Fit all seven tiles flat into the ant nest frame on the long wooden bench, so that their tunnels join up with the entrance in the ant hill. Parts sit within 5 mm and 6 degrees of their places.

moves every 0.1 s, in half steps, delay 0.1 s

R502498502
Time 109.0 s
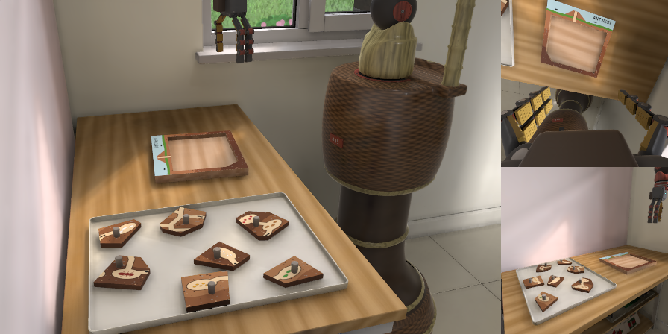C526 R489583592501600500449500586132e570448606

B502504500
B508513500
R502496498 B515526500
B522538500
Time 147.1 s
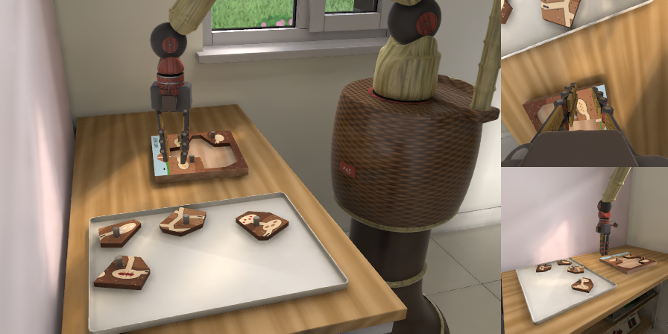C526 R455628524500600500400500503031e526482544

R465496386498542500500
R465496386498542500500
R463496386498542500500
R463500386498544500500
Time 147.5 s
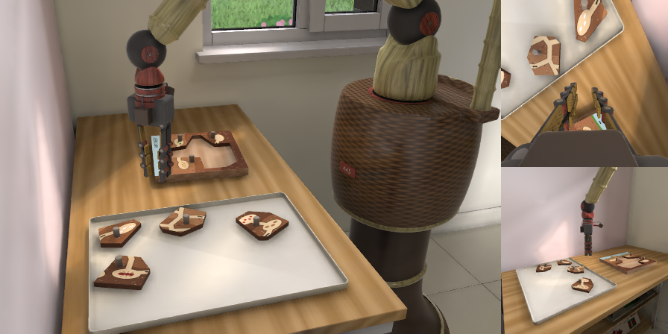C526 R447628501501600501405500532031e522489531

R463504386498544502500
R463512386498542502500
R463518390498542502500
R469522403498538500500
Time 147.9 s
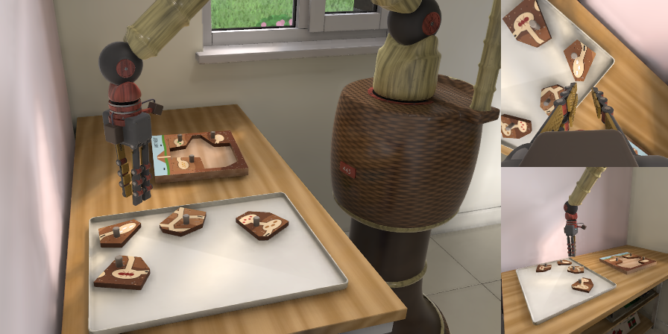C526 R438631475500600501421500561031e517504516

R474520421496534501500
R482514446496526503500
R489508469498518502500
R496502488
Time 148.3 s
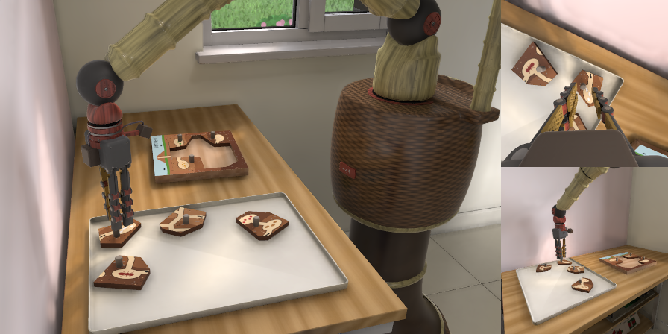C526 R434635462500600501434500575031e514515509

hold
hold
hold
R500496502498500500500
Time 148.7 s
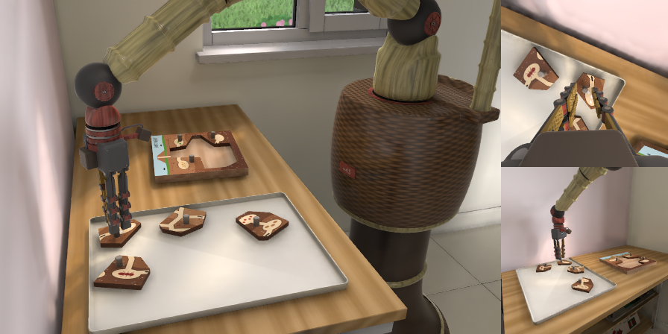C526 R433635462500600501435500576031e514516509

R500498502
R501508504
R503520506500500500476
R503526506
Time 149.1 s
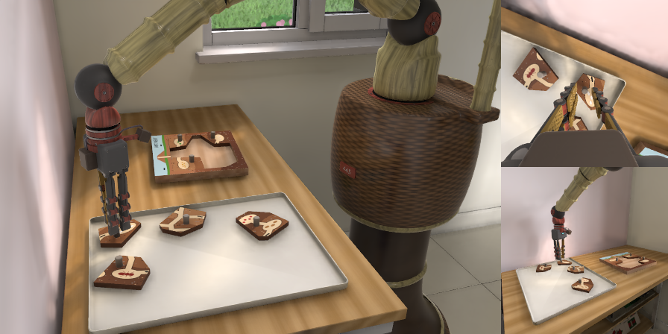C526 R433637462500600500435500576031e514516509

R501520504
R500510502
hold
hold
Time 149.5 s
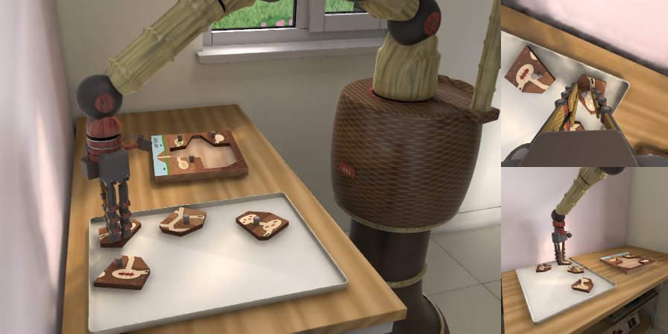C526 R433641462500600500435500576022e513519509

R503494504500500500478
hold
hold
R500496502
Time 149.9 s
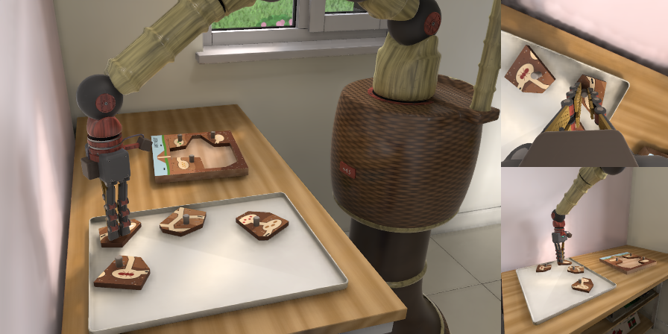C526 R433641462500600500435500576012e513519509

R500494502
R502482502
R503466504
R503444508500498500500
R507430517500496500500
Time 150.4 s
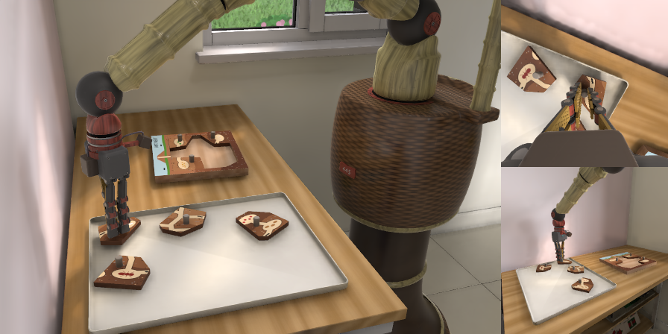C526 R433637462500600500435500576012e514515509

R512436537500494500500
R517452556500490500500
R525476583500486498500
R527488599500484500500
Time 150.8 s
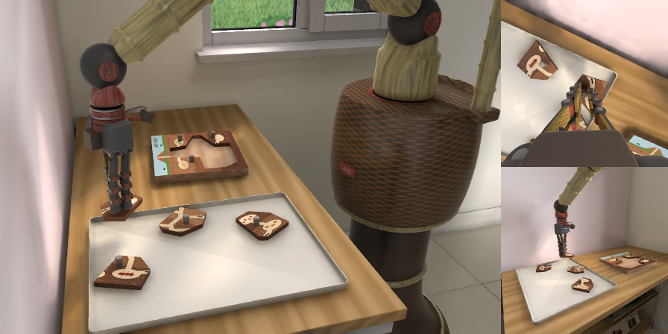C526 R436626470499600500431500572012e517503516

R533496614502480500500
R536496616502476500500
R536496618502476500500
R536496618502476500500
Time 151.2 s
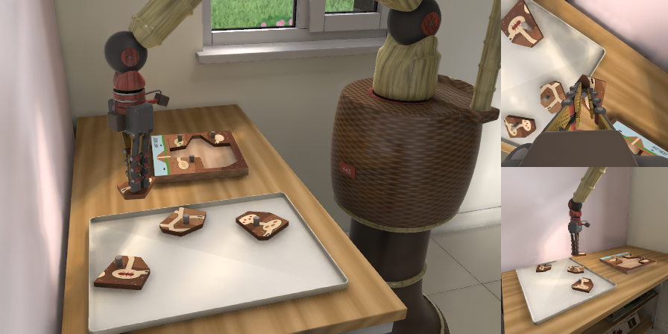C526 R442626492499600499421500561012e521492527

R536496618502474500500
R536496616502474498500
R536498616502474498500
R534498616502476500500
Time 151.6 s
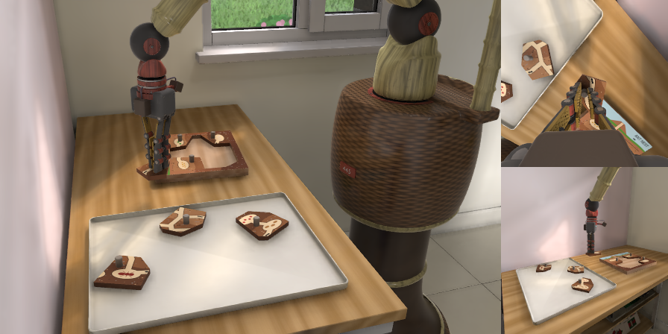C526 R448626513499600499412500548012e524485537

R536496616502474500500
R536496618502474500500
R536496618502474500500
R538498616502476500500
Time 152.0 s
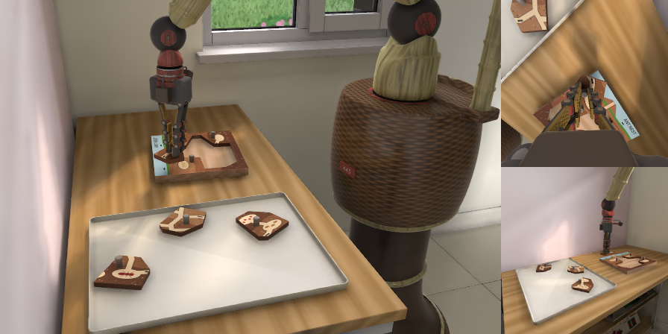C526 R456626539500600499404500530012e528479552

R535496614502476500500
R535496614502476500500
R535496612502476500500
R534496606502478500500
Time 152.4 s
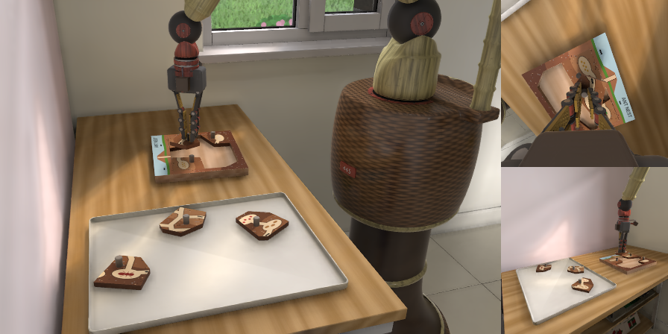C526 R463626562500600499401500513012e531476564

R530504591504480501500
R523512569504484501500
R514524542502488500500
R507530521502492500500
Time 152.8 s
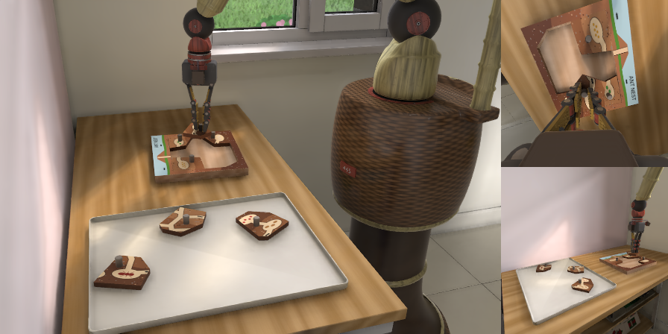C526 R468628578500600499400500501012e533475571

R503528508
R502518502500498500500
hold
hold
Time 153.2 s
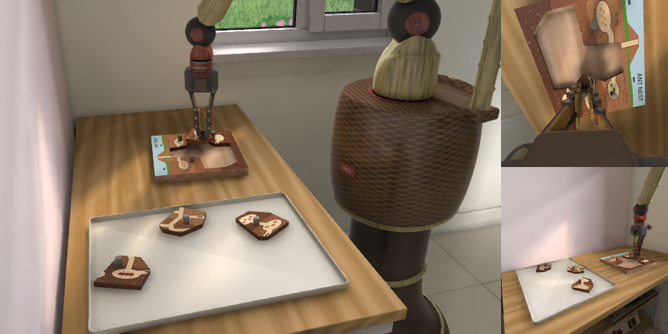C526 R469634581500600500400500497012e530479573

R502496500500500502500
hold
hold
R502500498500502500500
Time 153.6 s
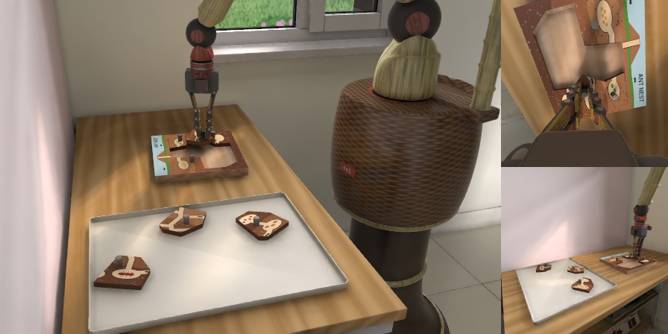C526 R469634581500600500400500497012e530479573

R502504498
R504508497500502500500
R502508500
R503510504
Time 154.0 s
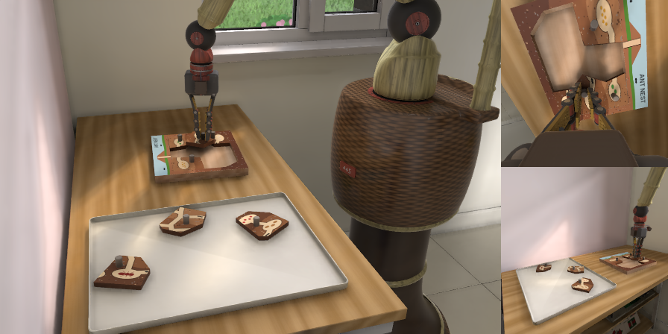C526 R469636581500600500400500498012e529481573

R501510506
R501510506
R501506504500500500519
hold
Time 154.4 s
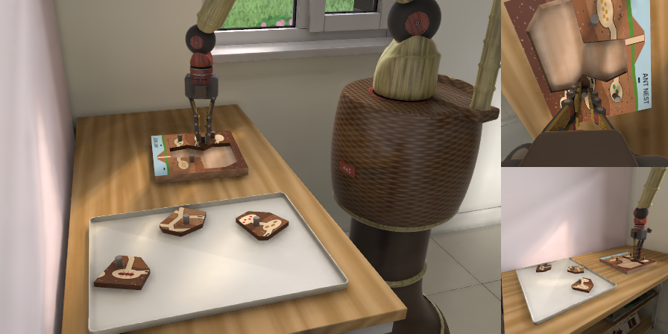C526 R468639582500600499400500498012e527483574

R502498500
hold
hold
hold
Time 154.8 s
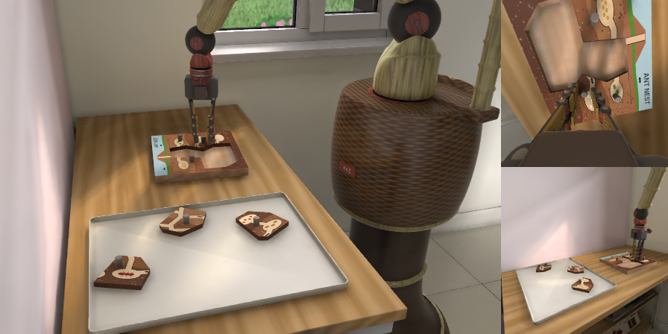C526 R468639582500600499400500498031e527483574

R502494500
R502486500
R502474498
R501460494500502502500
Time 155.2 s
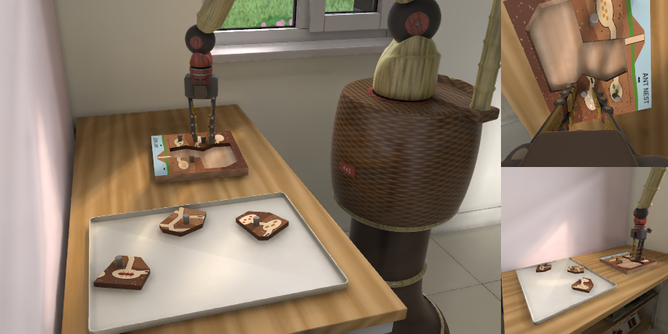C526 R468637582500600499400500498031e528481573

R500452488500504502500
R498456470500510500500
R495466450500514498500
R489480427500518498500
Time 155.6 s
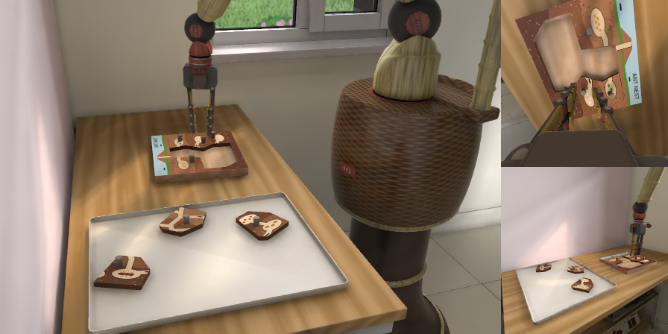C526 R467629577500600500400500504031e531477570

R482490410500522500500
R482496393500528500500
R482498383500532500500
R482496379498534500500
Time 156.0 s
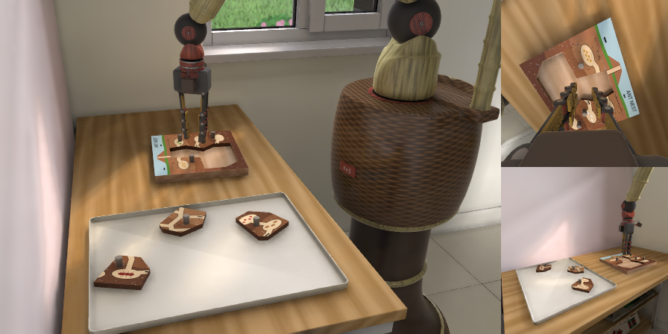C526 R463628557500600501403500522031e530477559

R480496380498534500500
R480496382498534500500
R480496382498534500500
R480496380496536503500
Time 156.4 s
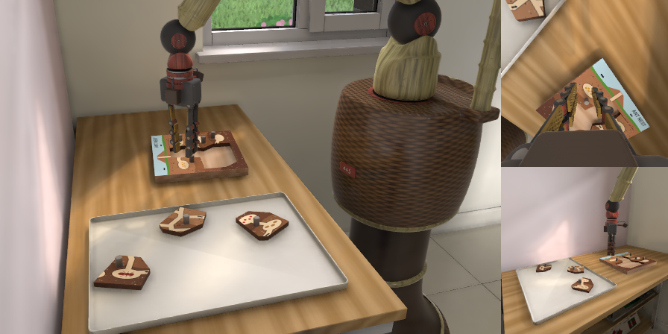C526 R459628533500600501411500545031e527480546

R480496380498536502500
R480496382498534500500
R480496382498534500500
R480496382496534501500
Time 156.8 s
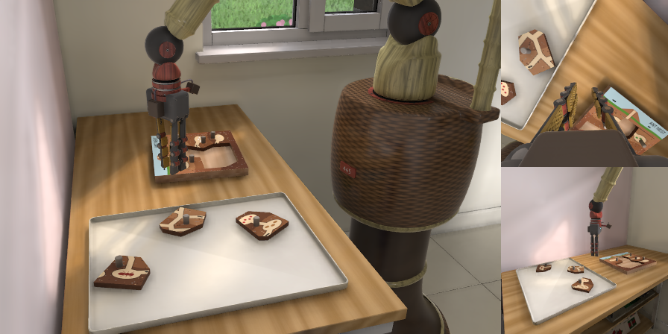C526 R454628508500600501424500565031e525485533

R478496382496534501500
R480496384498534500500
R480496382498536500500
R480496382498536500500
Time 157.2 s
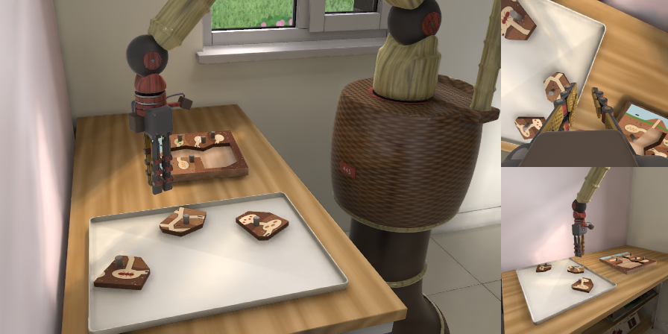C526 R450628484500600501442500582031e523493521

R479498384498534500500
R479500384498534500500
R479504384498534502500
R481512388498530502500
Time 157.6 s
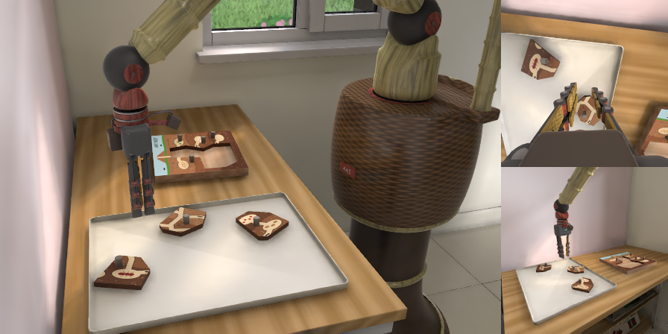C526 R445629460500600501464499593031e521504508

R482520395496526501500
R485522413496520501500
R486522431498516500500
R491516455498510502500
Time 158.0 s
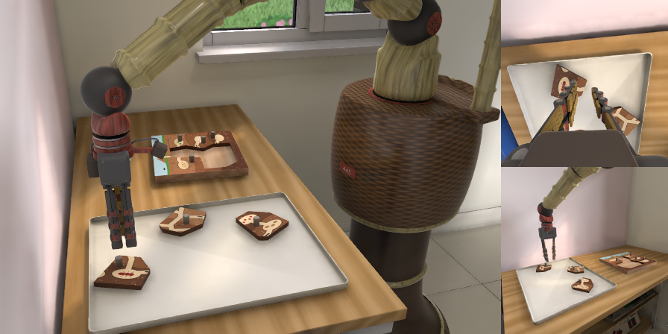C526 R441634441501600501479499598031e519520498

R496510474498506502500
R499500490
R500496498498502500500
hold
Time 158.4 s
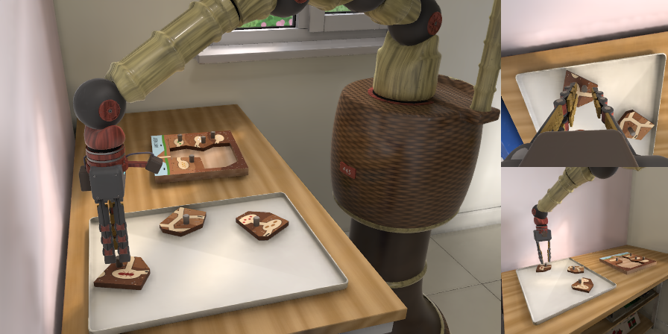C526 R441635437500600500482500598031e519525496

hold
hold
hold
hold
R501496508
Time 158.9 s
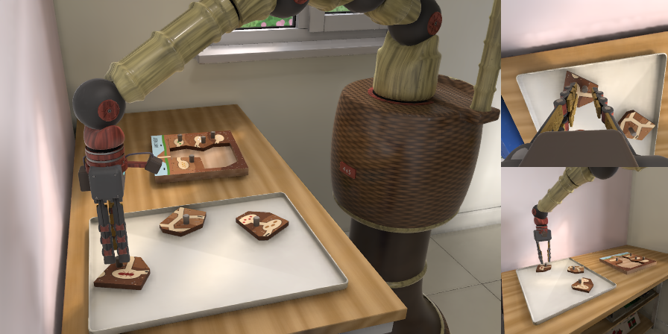C526 R441636437500600500482500598031e518525496

hold
hold
R503494504
hold
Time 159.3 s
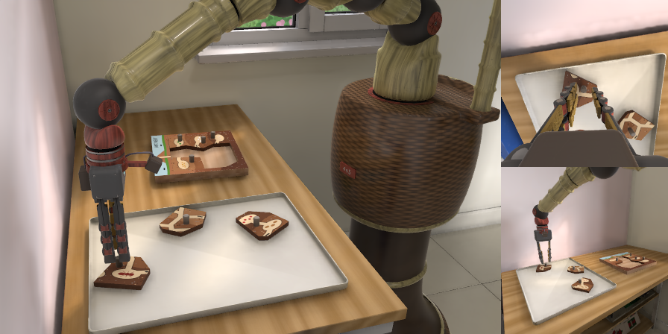C526 R440636438500600500482500598031e518525497

hold
R502506502
R502518500500500500476
R502524502
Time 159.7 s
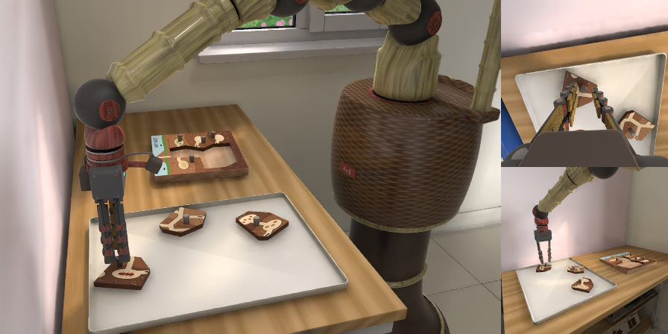C526 R441637437500600500482500598031e518526496

R502520502
R501508504
R503500504
hold
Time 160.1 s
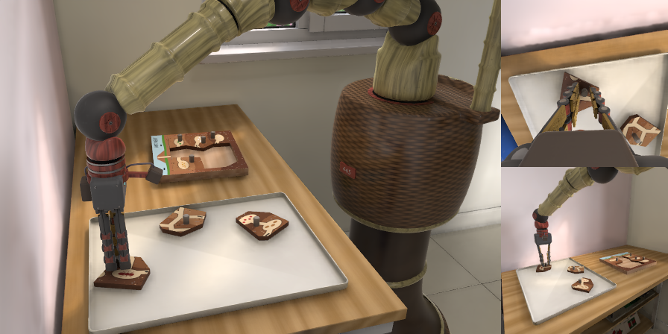C526 R440641437500600500482500598014e518528496

R503496504498500500485
hold
R503494504
R502482502
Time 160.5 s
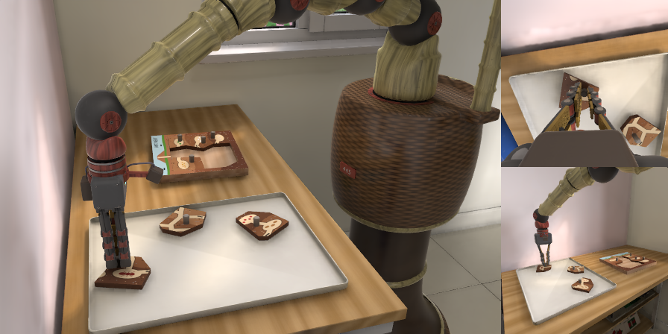C526 R441641437500600500482500598012e518528496

R503466504
R503442508500496500500
R505432518500490500500
R509436533500480500500
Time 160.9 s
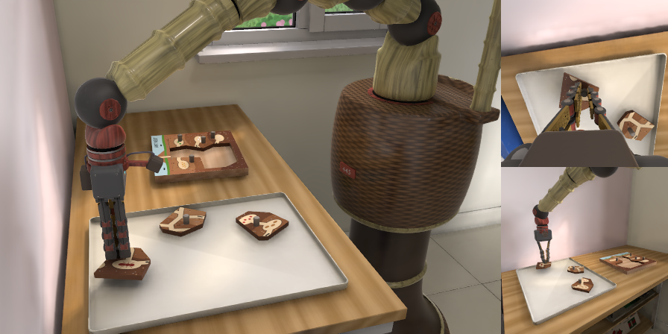C526 R441632438500600500479500598012e519520498

R516454554500470500500
R524474577502462500500
R526486595502460500500
R532496608502458500500
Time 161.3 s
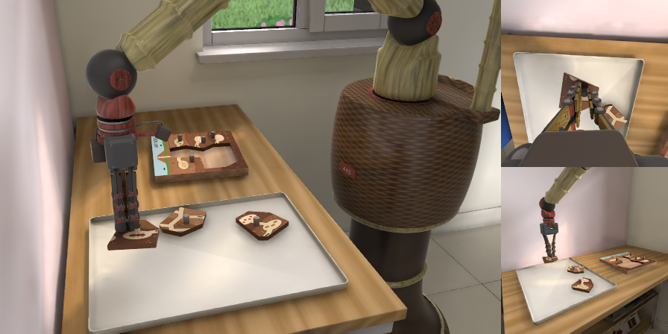C526 R445626452499600500456500590012e522505505

R533496614500458500500
R536496618502458500500
R534496618502458498500
R534498618502458498500
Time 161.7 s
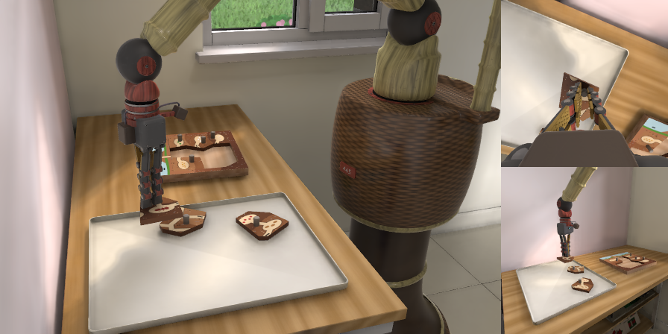C526 R451626472499600500435500576012e525495514

R534496618502458500500
R534496618502458500500
R534496618502458500500
R534496618502458500500
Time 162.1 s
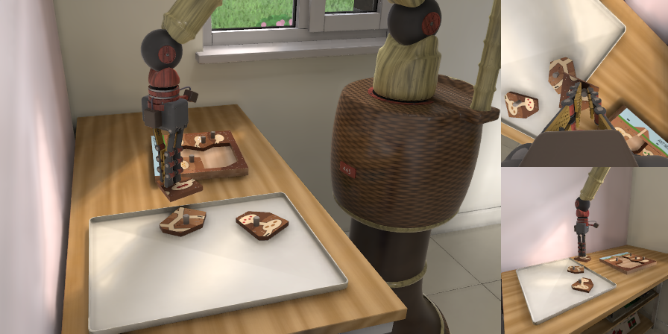C526 R459626498500600499413500550012e529483529

R534496618502458500500
R536496618502458500500
R534498618502458500500
R536498618504458499500
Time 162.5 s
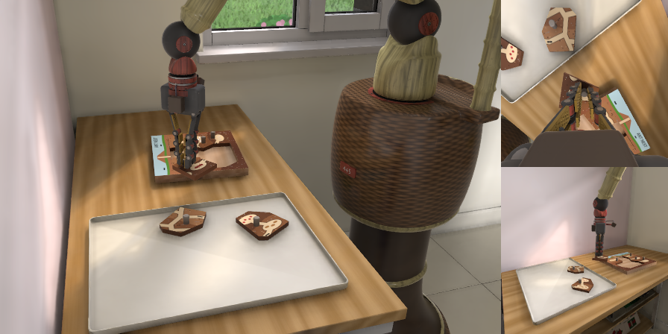C526 R466626522500600499403500523012e533477542

R534496616504456499500
R536496616502456500500
R534496616502458500500
R533496612502458500500
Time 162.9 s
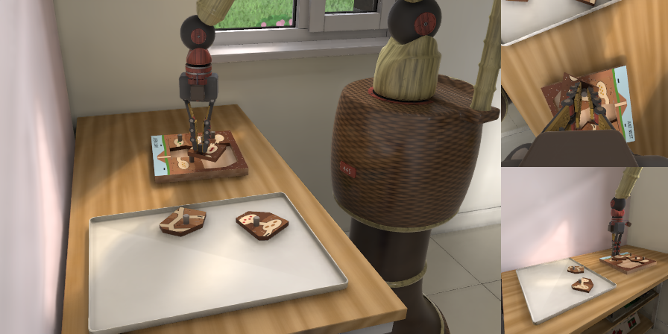C526 R472626545500600499400500493012e536473554

R530498603502458500500
R527506583502458500500
R520512564504460499500
R512522539504466499500
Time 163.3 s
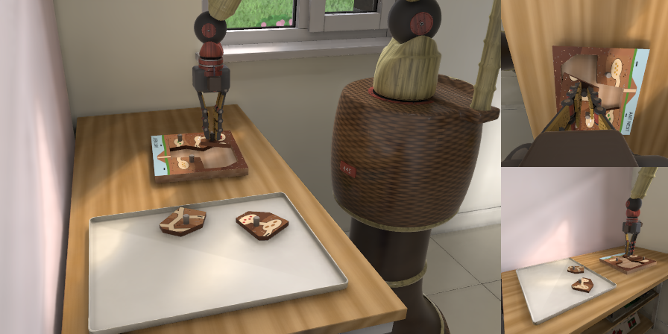C526 R478628563500600499407500464012e538472563

R507528519502474500500
R505528507500484502500
R502520502500492502500
hold
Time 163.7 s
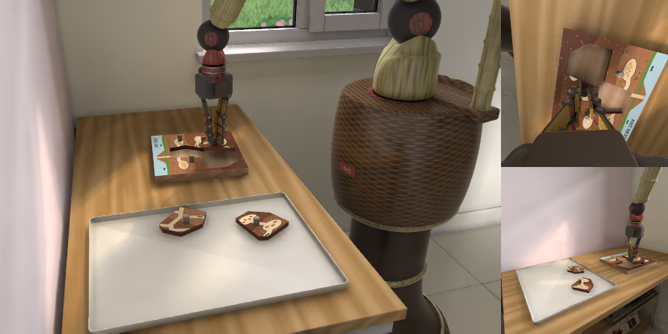C526 R478634566500600500412500452012e535475564

R502500500
R502496500
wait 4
R503496495
hold
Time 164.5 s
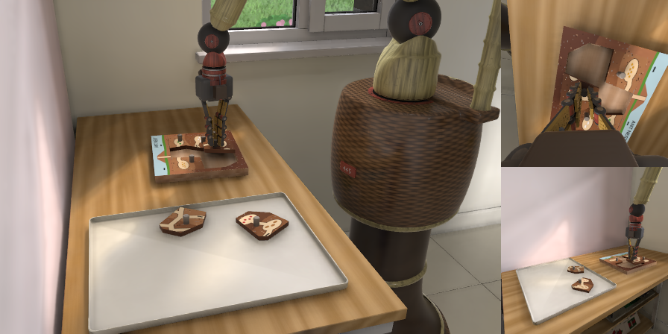C526 R478634566500600500412500452012e534476564

hold
hold
R502498498500502500500
R500500498502504498500
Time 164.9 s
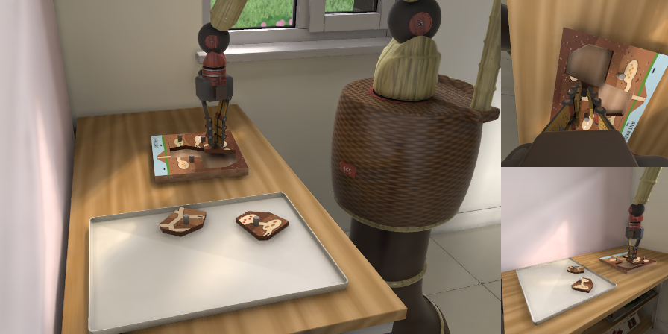C526 R478634565500600500412500453012e534476564

R500504498
R502508500
R505510503
R505510505
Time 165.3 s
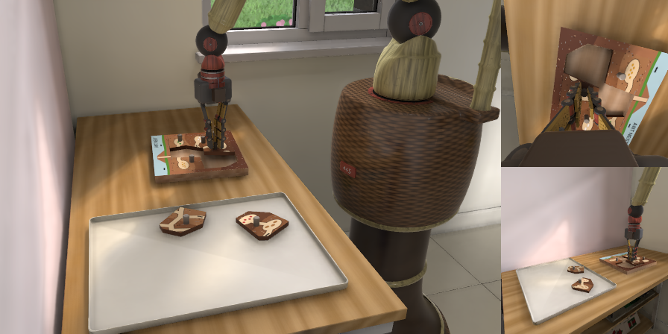C526 R478636565501600500411501454012e533477563

R505508505
R505508503500502500520
hold
hold
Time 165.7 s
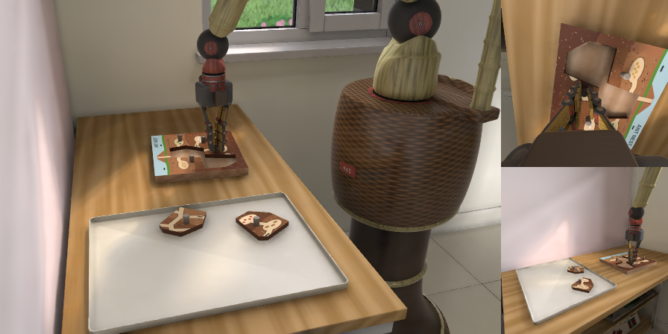C526 R478638566501600500411501455012e532479564

hold
hold
hold
R502494500
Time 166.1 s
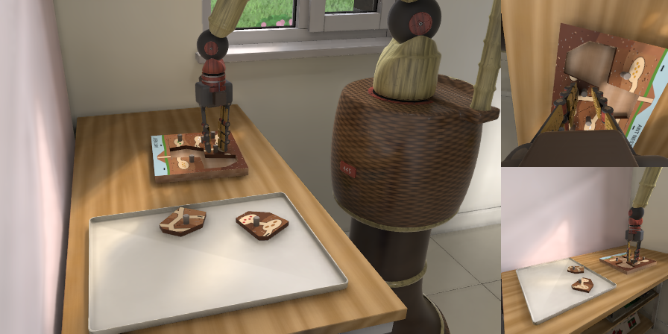C526 R478638566501600500411501455032e532479564

R502486500
R502476500
R503460495500498502500
R506452489
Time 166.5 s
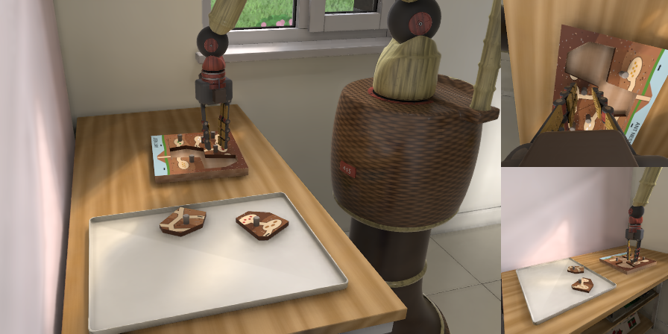C526 R478634566501600500411501454032e534476564

R512454472500496500500
R516466455500494500500
R520482432500492500500
R528492415500490500500
